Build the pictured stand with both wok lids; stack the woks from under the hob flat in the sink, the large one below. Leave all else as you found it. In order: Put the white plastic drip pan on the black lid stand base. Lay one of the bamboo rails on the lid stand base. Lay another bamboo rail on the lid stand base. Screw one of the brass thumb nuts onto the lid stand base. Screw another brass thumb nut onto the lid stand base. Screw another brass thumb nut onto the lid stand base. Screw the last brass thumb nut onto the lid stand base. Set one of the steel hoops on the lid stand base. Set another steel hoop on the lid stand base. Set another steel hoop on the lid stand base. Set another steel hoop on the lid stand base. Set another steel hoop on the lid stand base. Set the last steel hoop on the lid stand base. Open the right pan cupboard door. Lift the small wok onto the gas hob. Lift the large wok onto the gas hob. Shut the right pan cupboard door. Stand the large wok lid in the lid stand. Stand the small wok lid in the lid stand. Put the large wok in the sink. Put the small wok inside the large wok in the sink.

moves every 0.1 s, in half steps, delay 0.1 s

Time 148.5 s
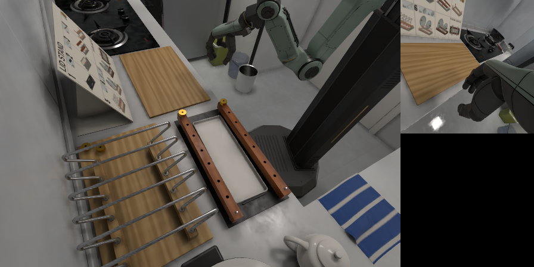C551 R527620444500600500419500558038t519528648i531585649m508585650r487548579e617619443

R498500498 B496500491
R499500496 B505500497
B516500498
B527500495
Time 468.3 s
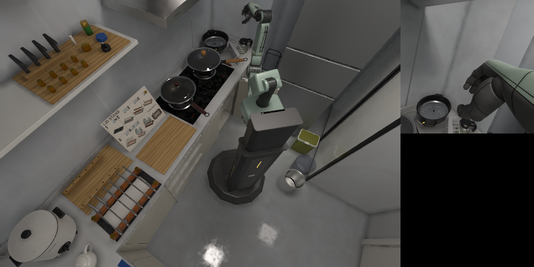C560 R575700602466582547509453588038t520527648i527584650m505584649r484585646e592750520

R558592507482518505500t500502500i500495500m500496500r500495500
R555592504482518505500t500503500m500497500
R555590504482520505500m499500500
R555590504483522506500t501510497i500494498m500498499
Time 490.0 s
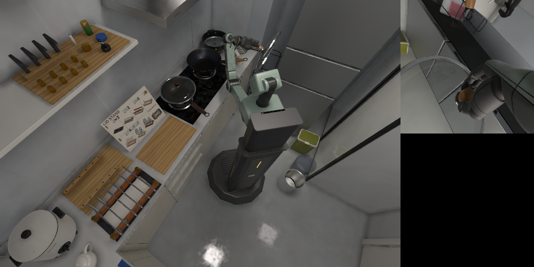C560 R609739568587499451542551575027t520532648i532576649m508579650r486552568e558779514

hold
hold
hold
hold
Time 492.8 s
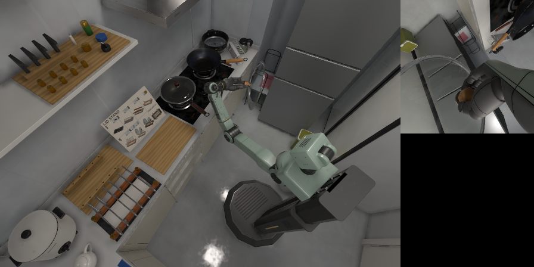C560 R569739472600494498505555584027t520532648i532576649m508579650r486552568e548780401

B437497545
B439497543
B441497541
B444497540
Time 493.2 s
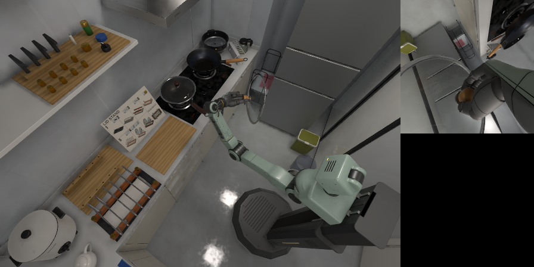C560 R565739443599494512493554584027t520532648i532576649m508579650r486552568e554780370

B447498537
B449498534
Rt499533489i496483494 B453498533
B457498531
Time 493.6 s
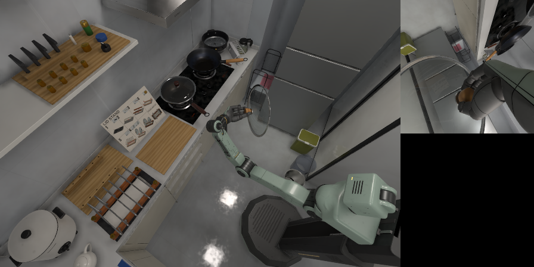C560 R566739418597494524484555582027t520532648i532576649m508579650r486552568e564780344

B461498527
B465499523
R501498501 B470499519
R503498503501502499500 B475499517
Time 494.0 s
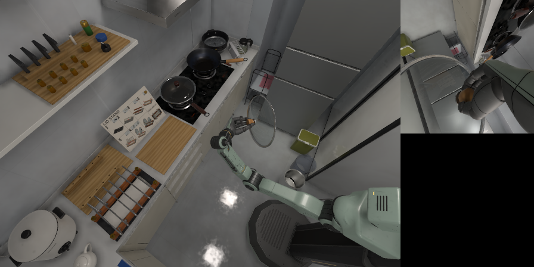C560 R568739399594494532476554580027t520532649i530577649m508579650r486552568e572780325

R501498501 B480499514
B485499509
B490499506
hold
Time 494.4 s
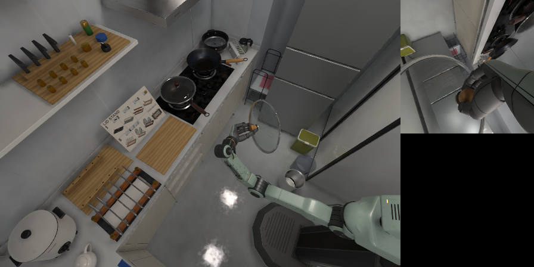C560 R570739390593494536473554580027t520532649i530577649m508579650r486552568e578780316

B501499504
B507499508
B512500514
B518500521
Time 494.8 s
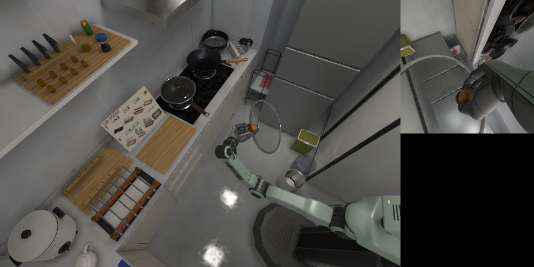C560 R570739390593494536473554580027t520532649i530577649m508579650r486552568e578780316

R497498497 B523500526
R497498497 B529500531
B534501536
B539501541
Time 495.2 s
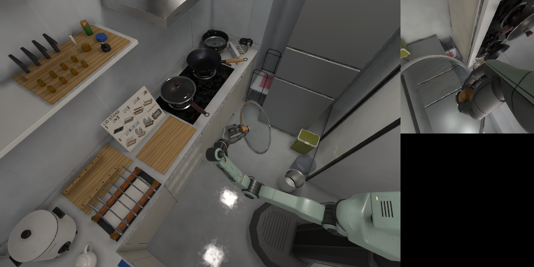C560 R554739388591494541468554578027t520532649i530577649m508579650r486552568e566780315

R497498497 B543502544
B547503548
B551503551
B554503551
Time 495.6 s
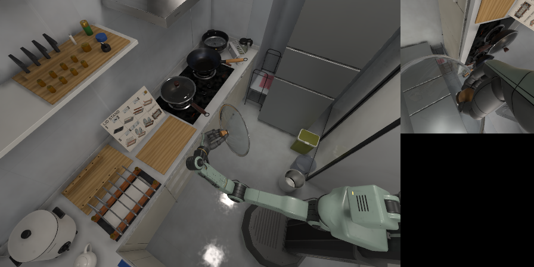C560 R523739380585494552459554573027t520532649i530577649m508579650r486552568e543780309

R499498499 B557504553
B560504556
B562505555
B563505555
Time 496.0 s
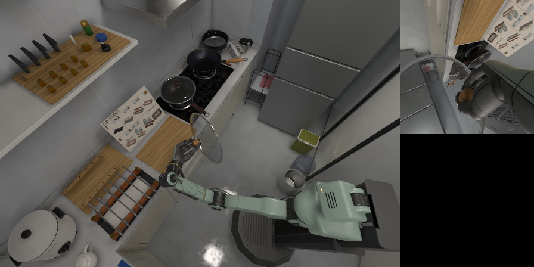C560 R482739364576494565448554566027t520532649i530577649m508579650r486552568e514780297

B565505555
R501496499 B565505554
B565505554
B565504553
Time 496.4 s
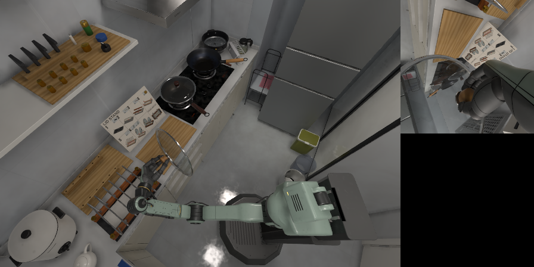C560 R441739339563494577437554556027t520532649i530577649m508579650r486552568e484780279

Rt499533488m500481491 B563504552
B562504552
B560504550
B557504548
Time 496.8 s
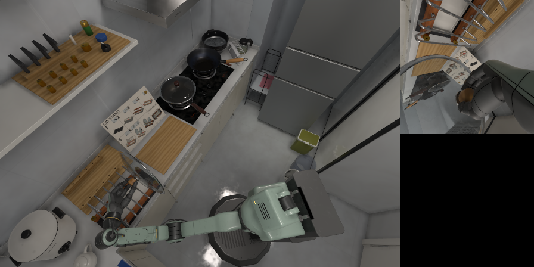C560 R404739308549494587429554544027t519532649i530576649m509579650r486552568e458780256

B554503546
B551503541
B548503539
B543503535
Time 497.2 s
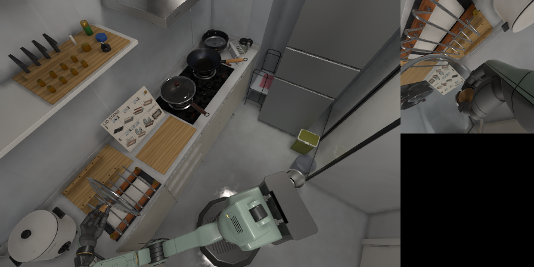C560 R378739277536494593423554533027t519532649i530576649m509579650r486552568e438780233

B539502530
B534502525
R503494506 B529501521
B524501515
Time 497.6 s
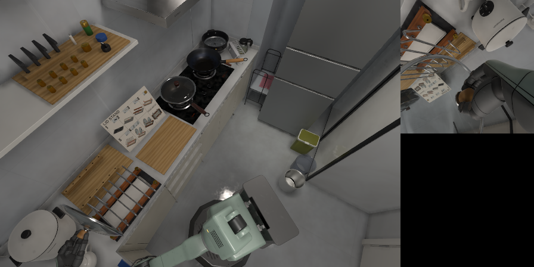C560 R362739251525494597420554524027t519532649i530576649m509579650r486552568e427780214

R503496506 B518501511
B512501507
B507501504
hold
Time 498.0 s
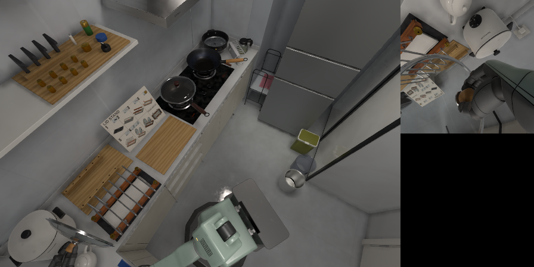C560 R355739240521494598419554521027t519532649i530576649m509579650r486552568e421780206

hold
hold
R503496500t501533488i498484495
hold
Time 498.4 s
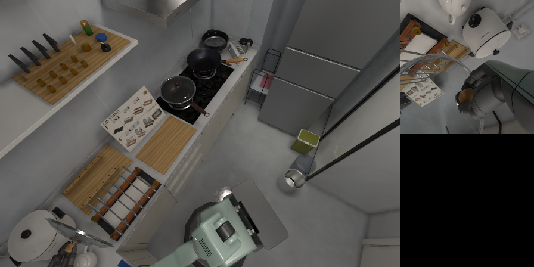C560 R354739240521494598419554521027t519532649i530576649m509579650r486552568e420780206

hold
hold
hold
R495504523507506501500 B500500500
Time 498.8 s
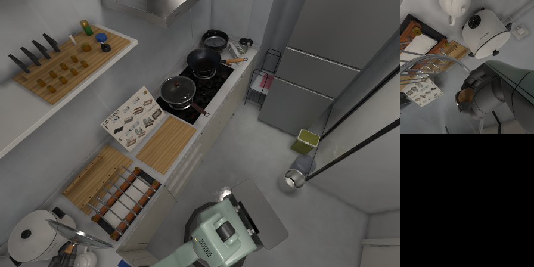C560 R354739239521494598419554521027t519532649i531576649m509579650r486552568e421780206

R488510549514512502500
R482516570518516501500
R481520580521518500500
R484524583524516500500
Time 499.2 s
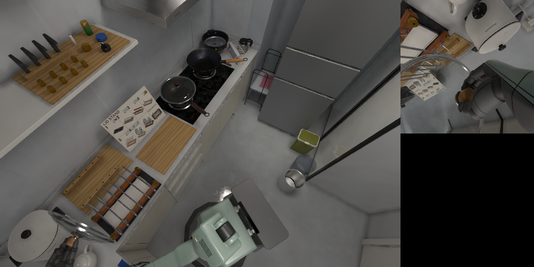C560 R352741248528487595420551531027t519532649i531576649m509579650r486552568e419783211

R485524579523514499500
R488524567520512499500
R493520553514508499500
R497510530508504500500
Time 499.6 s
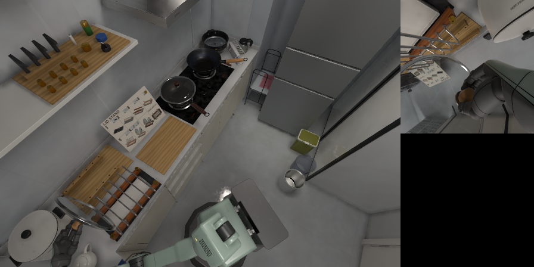C560 R349746265539472588425545548027t519532648i531576649m509579650r486552568e417788222

hold
hold
hold
hold
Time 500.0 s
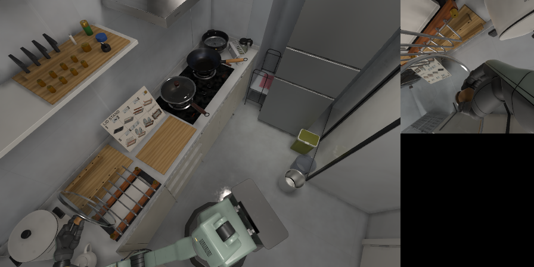C560 R348748269541470586426543551027t519532648i531576649m509579650r486552568e417789224

hold
R503506503496502502500t502533488
R504516504489506506500
R504520504488508508500
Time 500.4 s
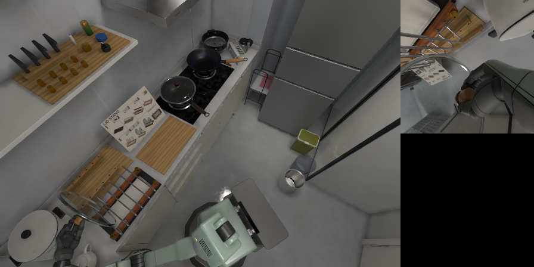C560 R349749269542473586425544550027t520532649i531576649m509579650r486552568e417789224

R504522501489508509500
R504528501
R503534500499500501500
R501538501
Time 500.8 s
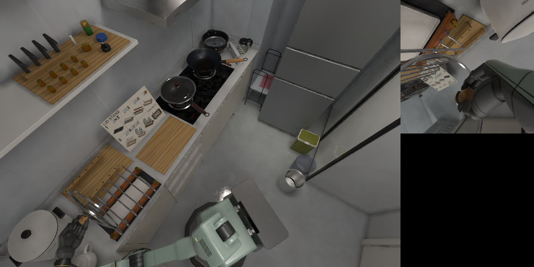C560 R349756270547482586425544550027t521532649i531576649m509579650r486552568e416787225

R500538500
R501536501
R503536500
R503536503
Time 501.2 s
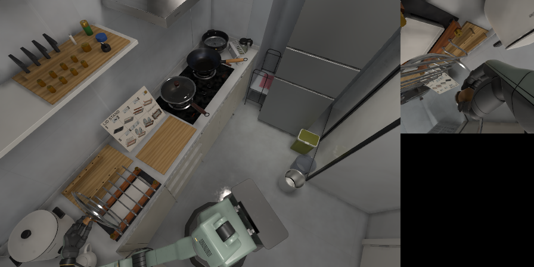C560 R349765270547482586425544550027t521532649i531576649m509579650r486552568e419792226

R503536503
R504534504
R503530503
R503524503
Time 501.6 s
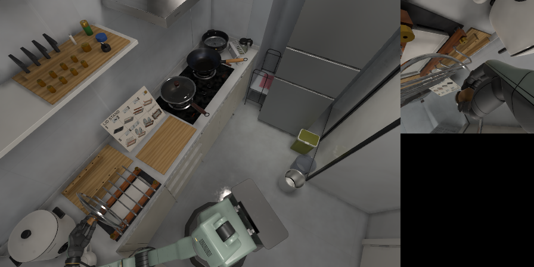C560 R350774270547482586425544550027t521532649i531576649m509579650r486552568e421796226

R504522501
R503518503
R503512503
R501506501
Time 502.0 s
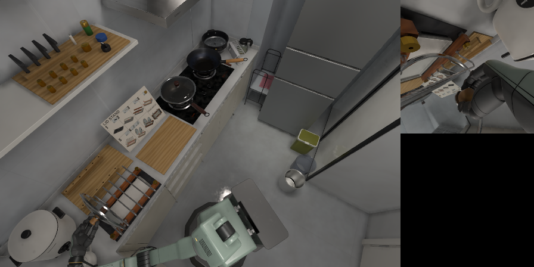C560 R350779271547482586425543550027t520532649i531576649m509579650r486552568e422799227

R501504501
hold
hold
R500504503499500499500t500518495i498493498m499490496
Rt500501500i500500501m500500501
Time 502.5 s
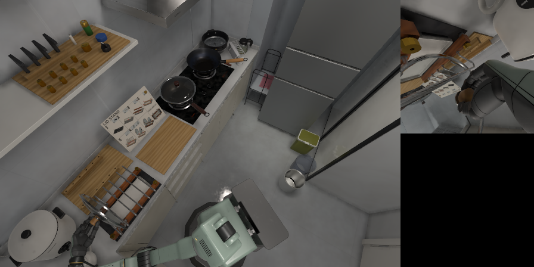C560 R350779270547482586425543550027t520531649i531576649m509578650r486552568e423799227

Rt500499500i500501500m500501500
hold
Ri500501499m500501499
Rt500501500i500502500m500502500
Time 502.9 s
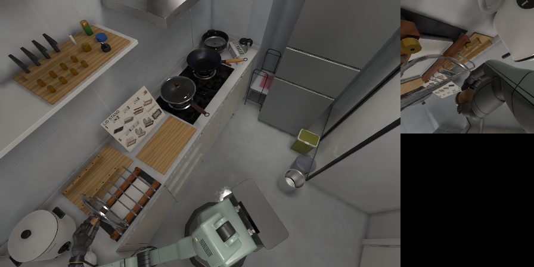C560 R350779271547482586425544550031t520528649i531577649m509580650r486552568e422799227

R500500500t500497499i500505500m500505500r500500501
Rt500494500i500510501m500508500r500498505
Rt500491500i500515501m499510500r500499506
Rt499491500i499519500m499511500r500499506
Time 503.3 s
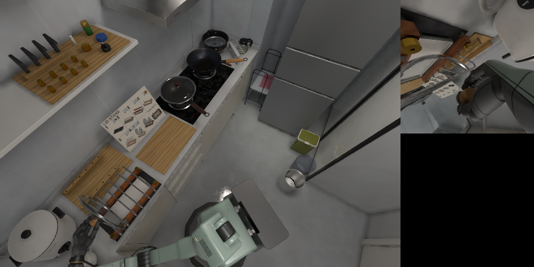C560 R350780271547482586425544550038t520526648i531581649m509584650r486551569e422799227

Rt499490500i499520499m499511500r500499506
Ri499517499r500498505
Rr500498504
Ri500497501
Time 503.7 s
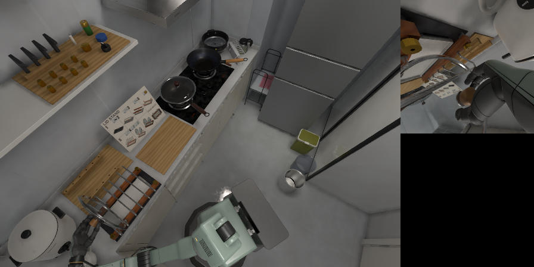C560 R350780271547482587425544550067t519515649i530605649m508598650r486549577e422799227

Ri501491501
hold
hold
Ri500498500
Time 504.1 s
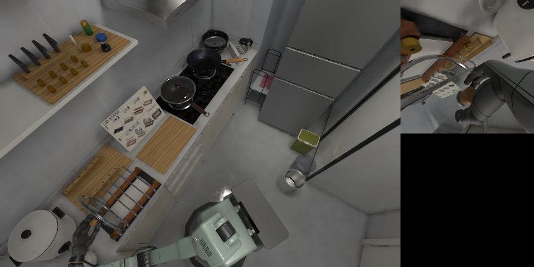C560 R350780271547482586425544550067t519513649i531600650m508599650r486548579e423799227

hold
Ri500498500
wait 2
Ri500498500
Ri500497500
R495502490
R487504475i499497500
R481506464
R478508459i500501500
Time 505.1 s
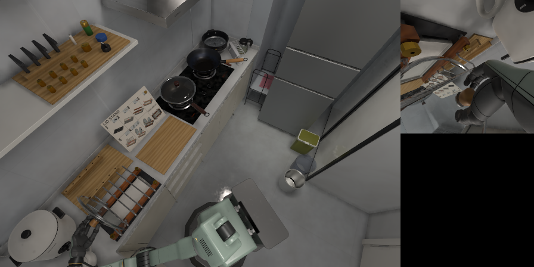C560 R349780268547482586425544550066t519513649i531597650m508599650r486548579e422797226

R484506470
R492502488
Ri500501500
hold
